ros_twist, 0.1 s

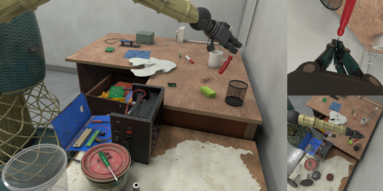R 1113 182 356, 72 44 -54, -57 82 -9, 4. Camera 971 -818 639, -23 83 -50, 96 27 2

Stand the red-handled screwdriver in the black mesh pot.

twist: {linear: {x: 0.077, y: -0.063, z: 0.039}, angular: {x: 0.42, y: -0.51, z: -0.23}}
gripper: {position: 0.000}
